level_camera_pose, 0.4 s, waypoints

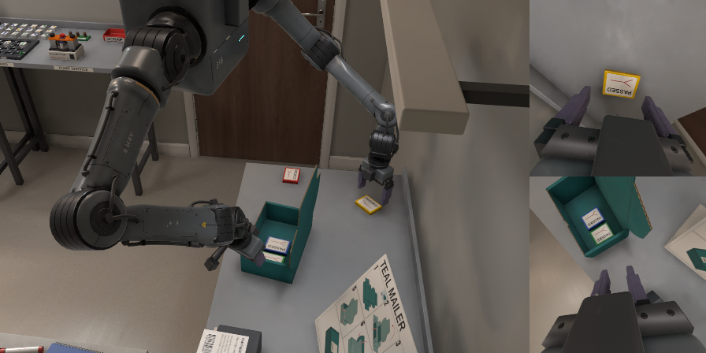R -23 977 849, 27 91 33, 79 -1 -62, 32. L 362 1105 1238, 1 100 0, -59 0 81, 94. Base. Camera 1169, 0 64 77, 100 0 0
R494744462527591533579499438032 L591776560501600500441500581094 B500500500

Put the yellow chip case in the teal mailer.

R493745463526591533579500438032 L590777560500600500441500581094 B497500500
